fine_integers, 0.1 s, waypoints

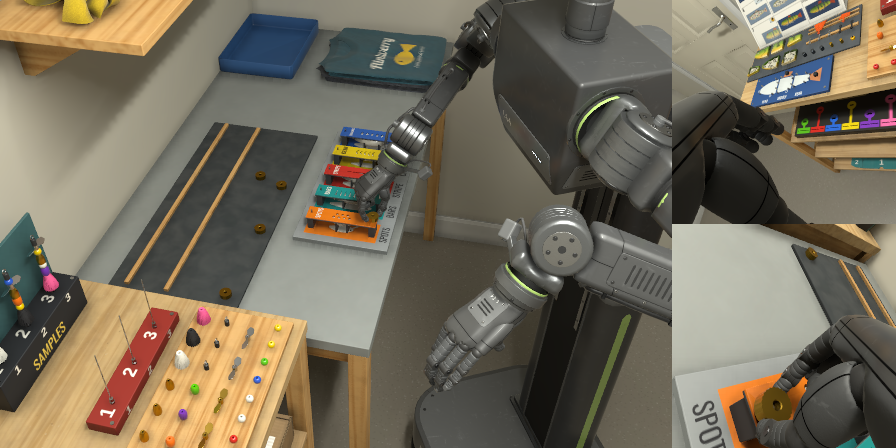R 310 -250 887, 0 1 -100, 98 17 0, 11, tips 11 21 104, 13 52 105, 6 37 53, -8 34 49, -18 34 43. L 380 388 1207, 0 0 -100, -99 -17 0, 81, tips 13 10 103, 18 -89 104, 3 -90 105, -11 -90 102, -24 -88 86. Base. Camera 668 915 1963, -17 -72 -67, -97 25 -2
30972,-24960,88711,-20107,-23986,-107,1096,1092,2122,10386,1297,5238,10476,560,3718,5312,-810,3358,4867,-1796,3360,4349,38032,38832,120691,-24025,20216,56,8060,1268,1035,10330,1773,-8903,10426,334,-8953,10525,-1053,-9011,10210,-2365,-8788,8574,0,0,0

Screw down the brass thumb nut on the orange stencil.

30891,-25110,88818,-25469,-18354,-77,0,1692,3722,9986,1499,4009,10064,559,3741,5290,-810,3459,4767,-1770,3385,4314,38061,38894,120661,-24027,20218,49,8060,1268,1035,10330,1773,-8903,10426,334,-8953,10525,-1053,-9011,10210,-2365,-8788,8574,10,48,-1
